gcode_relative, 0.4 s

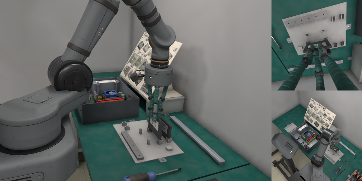R 480 164 98, 0 0 -100, -49 87 0, 17. Base. Camera 103 -518 491, 37 86 -35, 93 -37 5

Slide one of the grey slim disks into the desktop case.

G91 G1 X-10.3 Y17.0 Z50.3 A0.0 B0.0 C0.0 S9.0
